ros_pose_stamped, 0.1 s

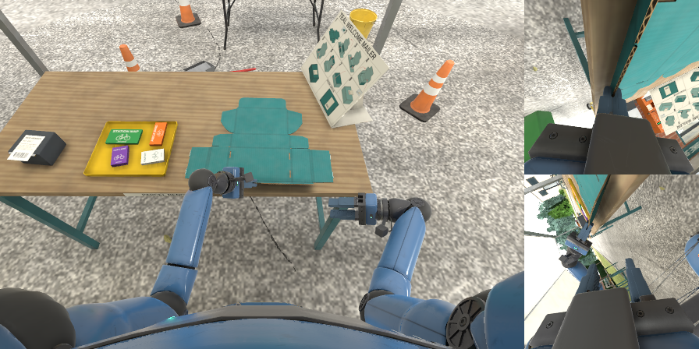R 439 -223 880, 18 93 -32, -26 -26 -93, 44. L 546 35 858, 42 -56 -72, 86 -2 52, 3. Base. Head 0 57. Camera 98 0 1609, 54 0 -84, 0 -100 0
right_pose: {position: {x: 0.4395, y: -0.2230, z: 0.8796}, orientation: {x: -0.795, y: 0.161, z: 0.004, w: 0.585}}
right_gripper: {position: 0.0441}
left_pose: {position: {x: 0.5456, y: 0.0347, z: 0.8580}, orientation: {x: 0.713, y: 0.591, z: -0.018, w: 0.377}}
left_gripper: {position: 0.0033}
base: {forward: 0.0000, left: 0.0000, turn_left: 0.000}
head: {pan: -0.001, tilt: 1.002}

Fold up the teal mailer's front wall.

right_pose: {position: {x: 0.4406, y: -0.2231, z: 0.8790}, orientation: {x: -0.795, y: 0.161, z: 0.005, w: 0.585}}
left_pose: {position: {x: 0.5671, y: 0.0346, z: 0.8627}, orientation: {x: 0.700, y: 0.649, z: -0.141, w: 0.263}}
left_gripper: {position: 0.0000}
